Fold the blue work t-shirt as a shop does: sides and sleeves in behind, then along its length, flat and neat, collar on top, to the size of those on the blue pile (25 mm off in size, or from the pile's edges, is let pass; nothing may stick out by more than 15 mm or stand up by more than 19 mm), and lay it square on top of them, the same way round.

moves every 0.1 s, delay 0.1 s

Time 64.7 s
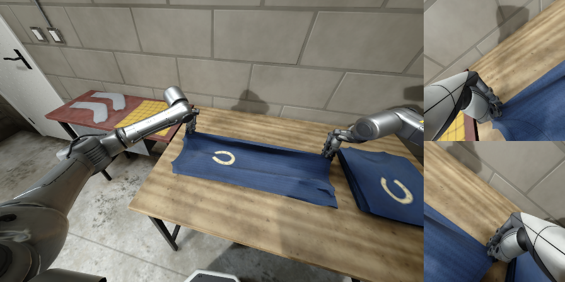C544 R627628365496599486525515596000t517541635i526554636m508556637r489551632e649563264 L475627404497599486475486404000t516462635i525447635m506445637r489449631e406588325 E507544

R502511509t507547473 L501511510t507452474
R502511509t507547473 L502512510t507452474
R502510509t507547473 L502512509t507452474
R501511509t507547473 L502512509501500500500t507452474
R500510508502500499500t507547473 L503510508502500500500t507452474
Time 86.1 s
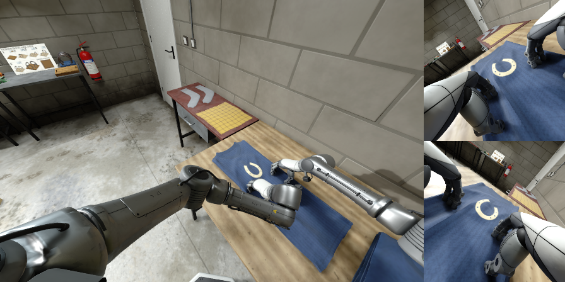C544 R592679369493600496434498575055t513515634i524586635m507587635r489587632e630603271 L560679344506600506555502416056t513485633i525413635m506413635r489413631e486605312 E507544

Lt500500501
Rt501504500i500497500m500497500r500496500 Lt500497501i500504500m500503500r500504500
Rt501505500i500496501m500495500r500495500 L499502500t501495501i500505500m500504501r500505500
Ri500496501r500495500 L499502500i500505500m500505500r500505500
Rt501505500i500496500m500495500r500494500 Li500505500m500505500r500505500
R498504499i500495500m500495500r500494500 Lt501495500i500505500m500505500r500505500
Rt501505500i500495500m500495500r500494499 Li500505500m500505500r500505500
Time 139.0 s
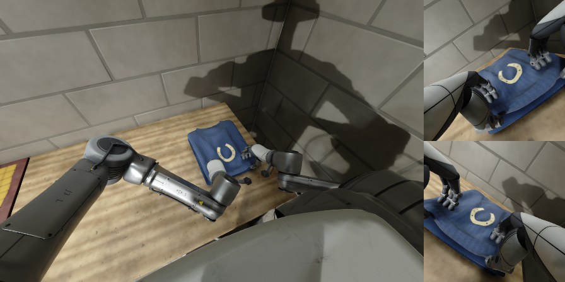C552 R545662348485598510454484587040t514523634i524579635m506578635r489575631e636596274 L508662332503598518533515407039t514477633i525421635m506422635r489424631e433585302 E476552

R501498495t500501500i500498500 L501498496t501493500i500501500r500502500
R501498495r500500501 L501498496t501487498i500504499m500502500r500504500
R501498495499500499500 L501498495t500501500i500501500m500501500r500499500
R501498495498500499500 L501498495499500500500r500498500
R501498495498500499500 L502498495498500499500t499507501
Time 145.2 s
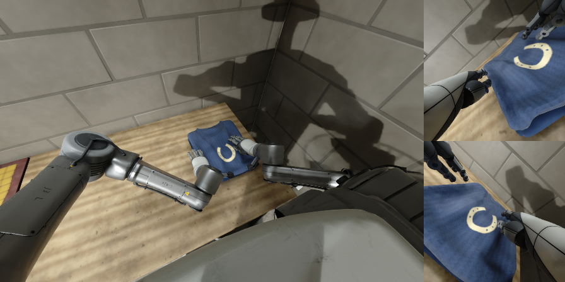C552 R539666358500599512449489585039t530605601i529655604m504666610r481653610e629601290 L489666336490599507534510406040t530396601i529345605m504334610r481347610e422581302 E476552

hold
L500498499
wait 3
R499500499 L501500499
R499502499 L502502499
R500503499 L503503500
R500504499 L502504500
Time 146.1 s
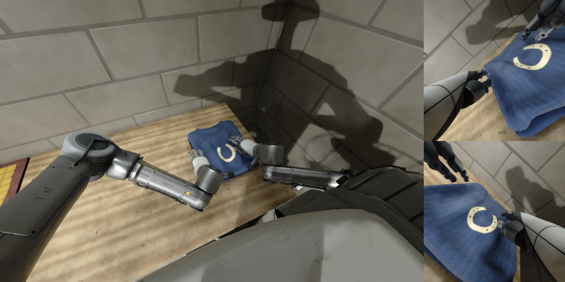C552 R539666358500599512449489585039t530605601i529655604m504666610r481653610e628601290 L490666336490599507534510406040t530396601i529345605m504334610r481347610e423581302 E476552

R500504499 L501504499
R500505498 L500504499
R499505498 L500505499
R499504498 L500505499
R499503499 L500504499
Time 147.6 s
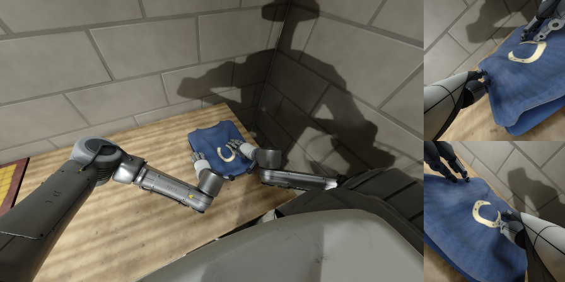C552 R539673358500599513449489585039t531605600i529655604m504666610r481653610e626605287 L491673336490599507534510406039t531395600i529345605m504334610r481347610e426585301 E476552

Rm500499501
R499500499r500499500
Rt500499502m500498501r500503496 Lt499502502
Rr500504495 Lt499502503
Rt500498502i501500501r500506493
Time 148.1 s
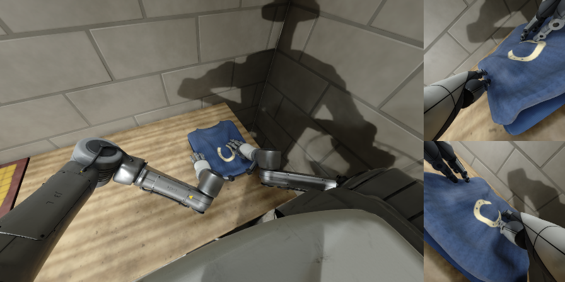C552 R539674358500599513449489585039t531605600i529655604m505666609r481652611e626606287 L491674336490599508534510406038t531394600i529345604m504334610r481347610e426586301 E476552

Rm500498502r500505493
Rr500503496 Lt499503503i501500500
Rt499498503r500499500 Lt500499499
Rm501498503 Lt500499499
Rr500499500 Lt500500501
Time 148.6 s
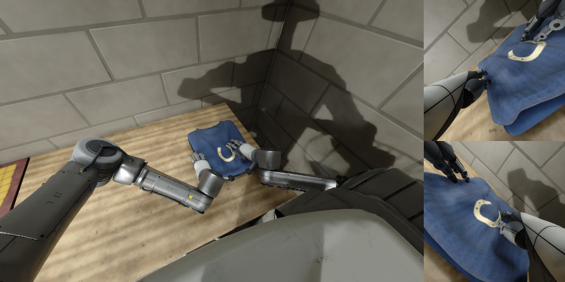C552 R539674358500599513449489585040t530605601i529655605m505666609r482654609e626606287 L491674336490599508534511406039t531395600i529345604m504334610r481347610e426586301 E476552

Rr499505494 Lt500501501
Ri500500499r499506492 Lt499502502i500501501
Rr499507491 Lt499505505
Rr500500499
Lt499504505
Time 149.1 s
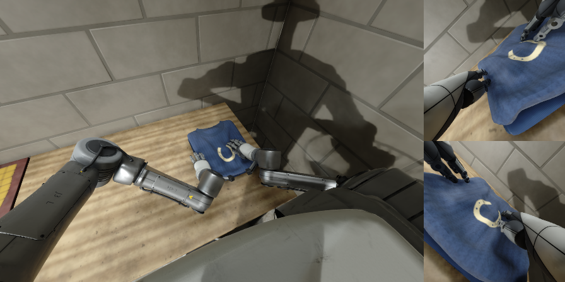C552 R539674358500599513449489585039t530605601i529655604m505666610r481655608e626606287 L491674336490599508534510406039t531395600i529345605m504334610r481347610e426586301 E476552

Rm500498503r500499500
Ri500500501r499505494
Rr499506492
Rr499506491
Ri500500499m500498502r500500499
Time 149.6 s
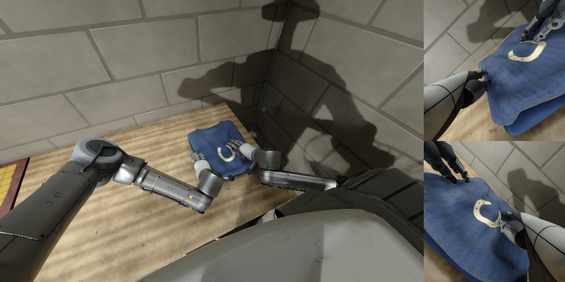C552 R539674358500599513449489585040t530605601i529656604m505666611r481654609e626606287 L491674337490599508534511406040t530396602i529345605m504334610r481347610e426586301 E476552

Ri500501498
Ri499500500r500499500
Ri500499501m500499501r500505494 Li499500500
Rr499506492 Lt499502502
Ri500499501r499506491
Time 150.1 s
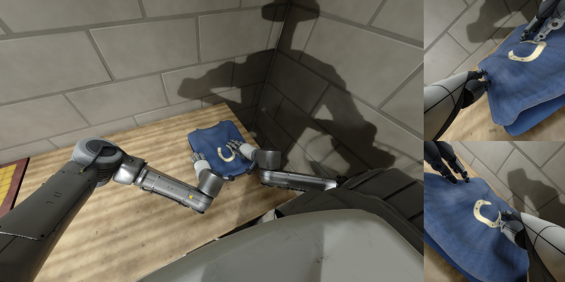C552 R539674358500599513449489585040t530605601i529656604m505665610r481652611e626606287 L491674337490599508534511406040t530396602i529345605m504334610r481347610e426586301 E476552

Rr500499500
Rr500499500 Li501500500
Rr500499500
Rr500505493
Rr500507491
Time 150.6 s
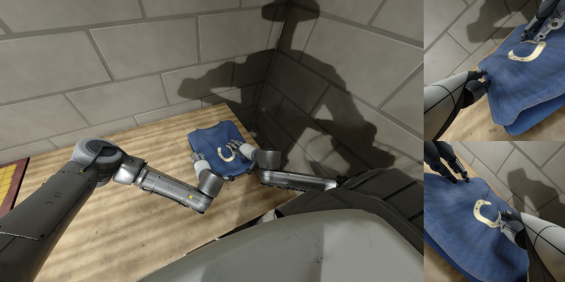C552 R539674358500599513449489585040t530605601i529655604m504666610r481651612e626606287 L491674336490599508534511406040t530396601i529345604m504334610r481347610e426586301 E476552

Rr499507491
Rr499504494
Rr500499500
L500500499
R500501499r500499501 L500501499
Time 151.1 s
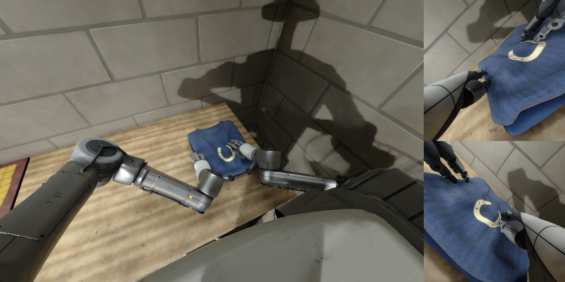C552 R539674358500599513449489585040t530605601i529655604m504666610r481653610e626606287 L491674336490599508534511406040t530396601i529345604m504334610r481347610e426586301 E476552

R500502499r499505494 L500502499
R500503498m501498502r499506492 L499503499
R500503498r499506492
R500503499m501498502r500501497 L500503499
R500503499r500500499 L500503499
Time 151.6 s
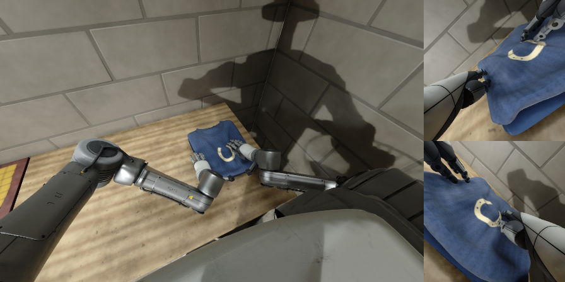C552 R539675358500599514449488585039t531605601i529655604m505666609r481655608e626607287 L491675337490599508534511406039t531395600i529345604m504334610r481347610e426586301 E476552

R500504499r500499500 L499503499
Rt499497503m501497503r500504494 L499503499
Rr500505492
Rr500506491 Lt499504505
Ri500499501m501497504r500501496 Lt499505505
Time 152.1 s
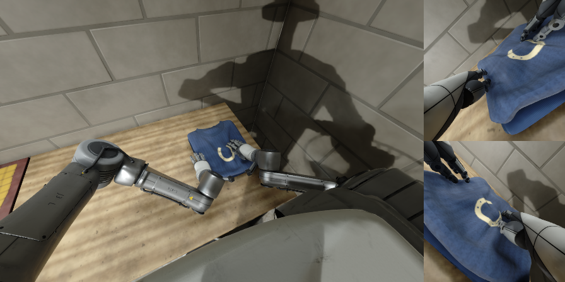C552 R539675359499599514449487585039t531605600i529655604m505666609r481655608e626607286 L491675337490599509534512407039t531394599i529345604m504334610r481347610e426587301 E476552

Rr500501496
Rt499497504m501496505r500500498 Lt499505506i501501501
R500500499r500501500 L499499499t499504505
R500496499t499496505r500498503 L499495499t499503504i501501502
R500492499r500500501 L500492499
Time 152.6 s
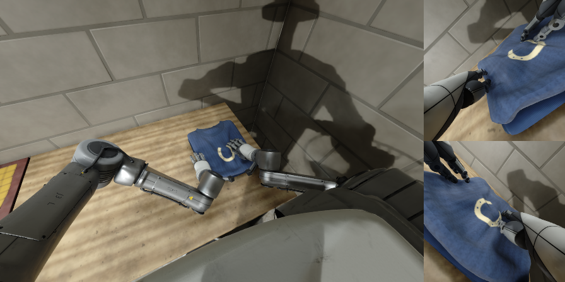C552 R539675359499599514449488585039t530605601i529655604m505666610r481657604e626607286 L491675337490599509534512407040t531395600i529345604m504334610r481347609e426587301 E476552

R500490498 L500489499i500501501
R500487498 L500487498t500500501i499500500e500491504
R500485498t500499500m500499501 L500485498t500499499e500489505
R499485499t501502498m499501498 L499486499
R499487499t501503497m499503497 L499487499
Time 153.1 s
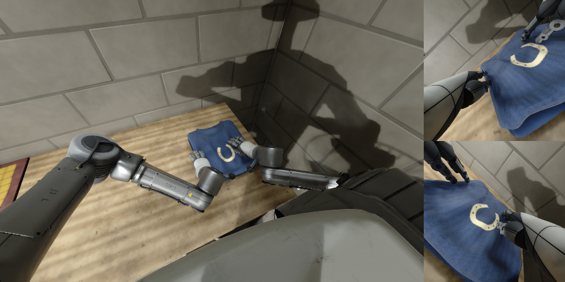C552 R539669358500599513449489585041t530602604i529654605m505663613r481657605e628603288 L491668336490599508534510406041t530396602i529345605m504334610r481347609e425583302 E476552

R499490499 L499490499i500500499
R500492499 L500493499
R500494499 L500495499i500500499
hold
hold
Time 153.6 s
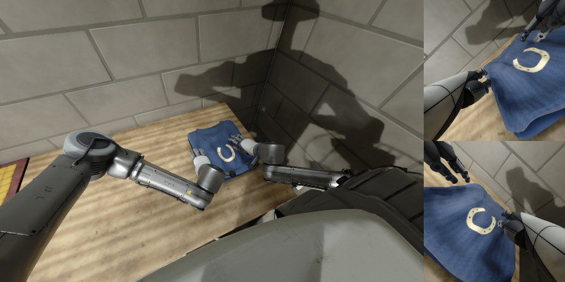C552 R539665358500599513449489585039t530605601i529654605m505666610r481657605e629601290 L491665336490599507534510406040t530396601i529345604m504334610r481347609e424580303 E476552

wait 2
R497498502 L498498502
R495495507 L496495507r500497496
R491494514 L492494516500501500500r500501500e496490503
R487494521 L490495522500502500500r500497496e495488503
R485497524500499500500 L488497527501503500500e494490502
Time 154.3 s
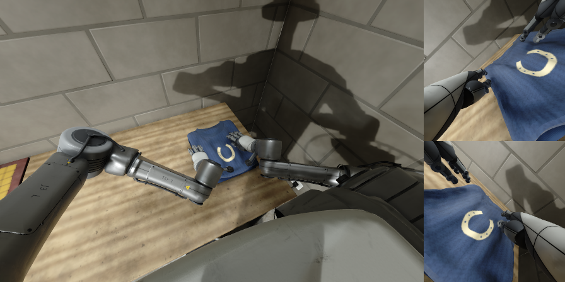C552 R536663363500599512449490585039t530605601i529654605m505666610r481657605e627601293 L489663342490599507533510406040t530396601i529345604m504334610r481349612e422578303 E476552

R484499525 L487499528e494492501
R485502523 L488502525500502500500e497495501
R488504519501499500500 L491504521e499499500
R492507512 L494508514501501500500e501503499
R495509507 L496510507501501500500
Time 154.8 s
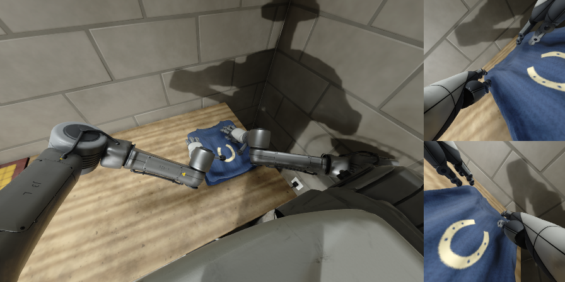C552 R530665375500599512448490585039t530605601i529654605m505666610r481657605e619604303 L483665355490599507529510405040t530396601i529345604m504334610r481347610e420575304 E476552

R498512502 L498511502
R499512500 L499512500
R500512499500500500500 L500512498
R500511498 L500511498
R500509498 L499509499
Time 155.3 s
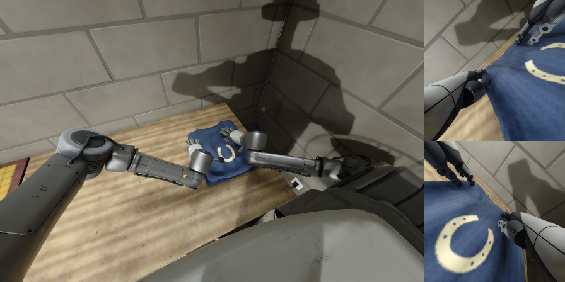C552 R529672376500599512447490584039t530605601i529654605m505666610r481657605e616608303 L483671356490599508529510405040t530396601i529345604m504334610r481347610e421579303 E476552

R499507499 L499508499
R500506499 L500507498
R500505499 L500505499t500500501i500500501
R500505499 L499504499m500501501
L499503499
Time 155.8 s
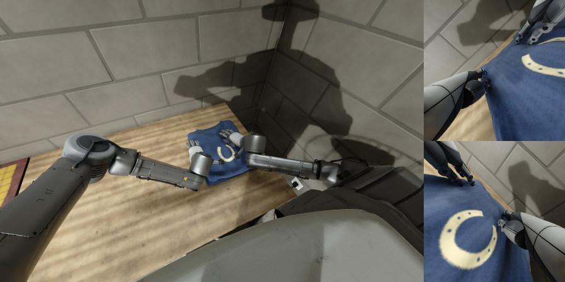C552 R529675377500599513447489584038t531606599i529655605m505667609r481657605e615610302 L483675357490599509529511405039t531394599i529344603m504333609r481347610e422582302 E476552

R500503499t499497503i500501500m500498501 Lt499503503
Rt499496504r500499501 L500502499t499504504i500502502m501501502e503498502
Lt499504505
Rt499495506m500498502 Lt499504506
Ri501500500m500498503 Lm500501501
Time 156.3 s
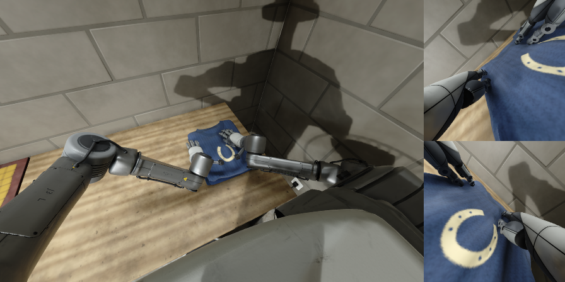C552 R529675377499599514447488584039t531606598i529656604m505666608r481657605e615611302 L482675357490599510529512405038t531393599i529345604m505334610r481347610e423582302 E476552

Rt499495506i501499501r499499501 Lt499505506m500501500
Rt499495507
Ri500499500m500497503 Lt498506507m500502501
R500498499t498494507i500499500e500494508 L500497499
R500492499i500499500m500498503 L500491499
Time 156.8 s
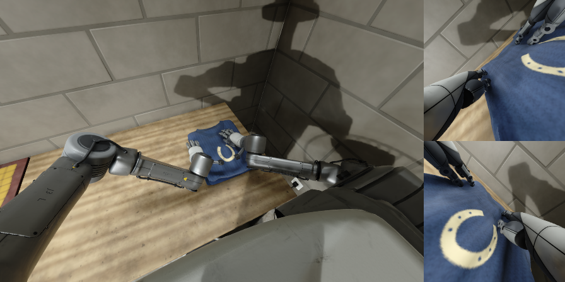C552 R529675377499599514448488584039t531606600i529655604m505666610r481656605e615611302 L483675357490599510529512405038t531394599i529345604m505335610r481347610e423582302 E476552

R500485499 L500484498
R500478498r500501500 L500478497t499504504m500500501
R505473493i500501500m500501499 L503474490t500501501i500499499m500499500e496484505
R509473489t501503497 L508473482t501497497e498484505
R514480485t501504496m500501498r500501499 L513480476t501496496e502492503
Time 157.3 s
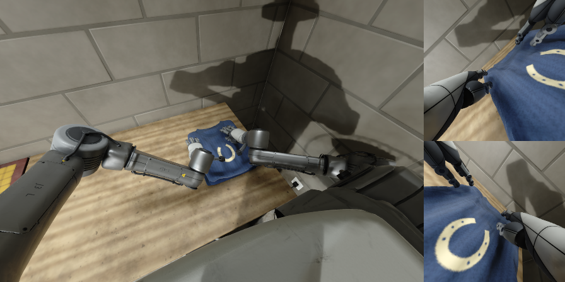C552 R530665375500599513448489584044t529600606i529655604m505665612r480657605e619605303 L484665354490599508529511405043t529400606i529345605m505335611r481347610e421576303 E476552

R516488483t501504496r500502498 L516488473500499500500e507499502
R517493482 L518494470e511505501
R518495482 L519495468499498500500t500499499e513506501
R519496480 L518496467
R518497480 L519497467500498500500
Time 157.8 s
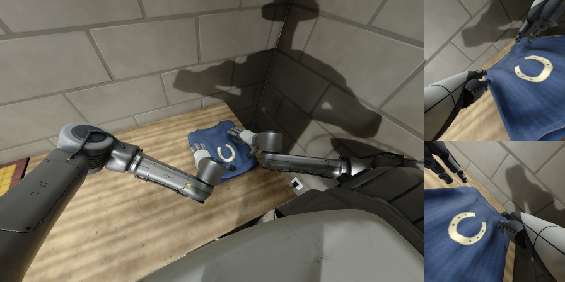C552 R539660366500599513447489584040t530604601i529655604m505665610r480657605e628597298 L493660339491599508531511405040t530396602i529345605m505335610r481347610e424576304 E476552

R518498480 L519499467e518512499
R518500480 L519500467e519511499
R519501480500501500500 L518501468e519511498
R518501480 L517502468499499500500e517521493
R518502480 L517502467e513533486
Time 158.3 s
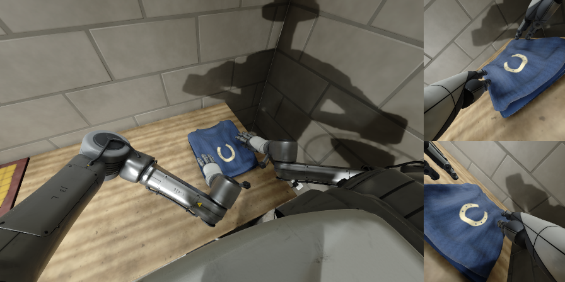C552 R549660356500599513448489585040t530604601i529655604m505665610r480657605e636591287 L503660323490599508532511406039t530395601i529345605m505335611r481347610e432582304 E476552

R517502481500501499500 L517503468e511541480
R516504483 L516504472e511539478
R513506485 L512506477e511534479
R510507489 L509507482e509525483
R506507493 L506508487e507518488
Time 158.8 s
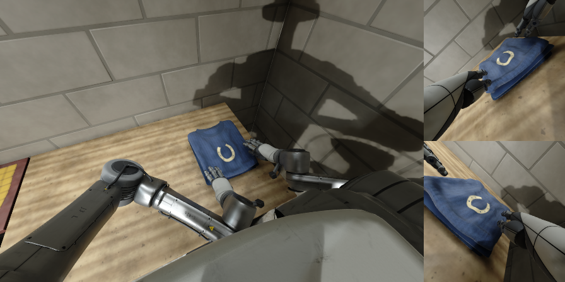C552 R558663348501599513449489585040t530604601i529655604m505665610r480657605e640587277 L511662309490599507533510406039t530395601i529345605m505335611r481347610e437601294 E476552

R503505496 L503505493e505510493
hold
R500499498
hold
hold
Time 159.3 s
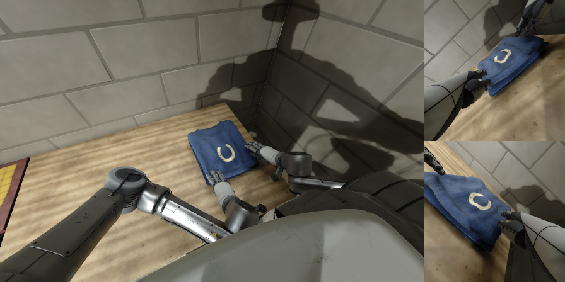C552 R559664347501599513449490585040t530604601i529655604m505665610r480657605e641587274 L512664306490599507533510406039t530395601i529345605m505335611r481347610e439605291 E476552

R500501499 L501501500
R500504499 L502504501e503507494
R500507499 L503507501e503511491
R499508499 L502509501e503511491
R499509499 L501510500e502511491
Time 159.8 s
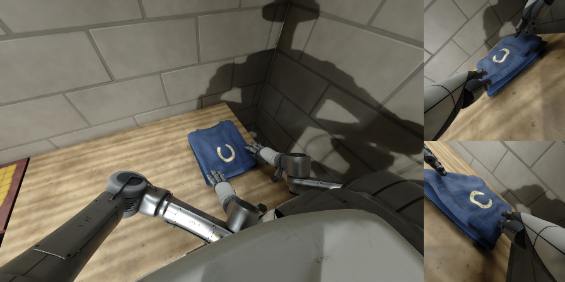C552 R559667347501599513449490585040t530604601i529655604m505665610r480657605e640589273 L513667307490599507533510406039t530395601i529345605m505335611r481347610e439608289 E476552

R500510499 L500511500e501511491
R500510499 L499511499501499500500e501511491
R499509499 L499510499e501510491
R499508499 L500508498500500500500e500509490
R499507499 L500507499e500509491
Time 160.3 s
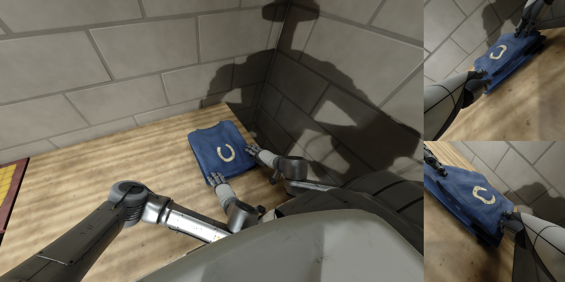C552 R559672347501599513449490585039t530605601i529655604m505665610r480657605e638593272 L513672308490599508534511407039t530395601i529345605m505335611r481347610e440614284 E476552

R500506499 L500506499e500509491
R500505499 L499505499e500508492
R500504499 L499504499e500507492
R500503499 L499503499e500507492
Le500506494
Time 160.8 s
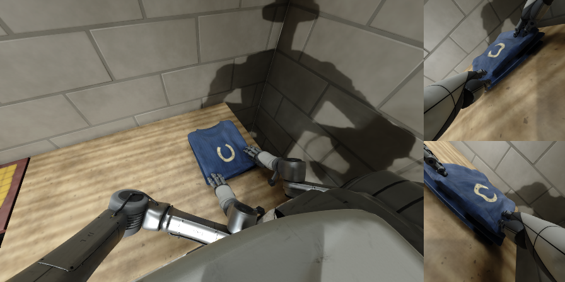C552 R559675347500599513449489585038t531606599i529655604m505666609r480657605e637595271 L513675308490599508534511406040t530395601i529344604m505333609r481347609e439618280 E476552

R500502499t499497503 Li500501501r500496495
Ri500499501 Lm500502502r500500499
Rt499496504m500499502 Lr499496493
Rt499496505 Li501502502m500502503r500501500
Lm500503503r499495493
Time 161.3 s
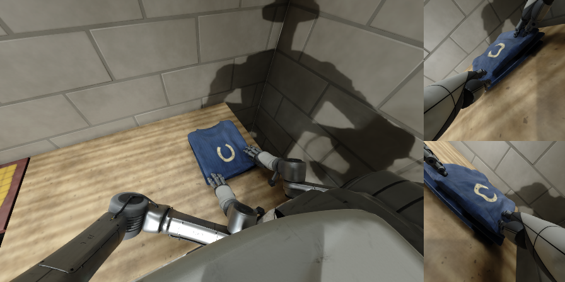C552 R559675347500599514449488585039t531606599i529655604m505666609r480657605e637596270 L513675308490599509533512406040t530395601i529345604m505333609r481346609e439620278 E476552

Rt499496505 Lr500496495
Rt499496505 Lr500495493
Ri500499501 Li500501501m500503503r500500499
Rt499495506 Lm500503504r500501500
Lr500501500
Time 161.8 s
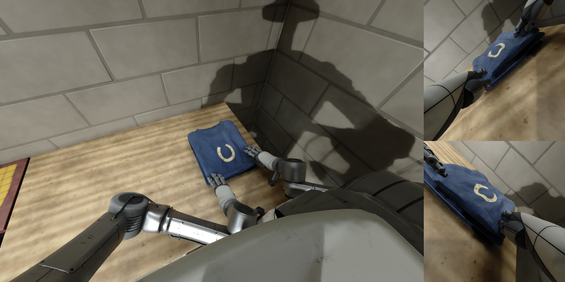C552 R559675347500599514449488585039t531606600i529655605m505666610r480657605e637596270 L513675308490599509533512406040t530395601i529345604m505334609r481347610e439620278 E476552

Rm500498502 Lr500495494
Li500501502r499494492
R500499499 L500499499m500504504r499494491
R500495499t499495506m500499501 L500494499r500497495e499502497
R500488499t499495506 L500487499r500501500e499505494
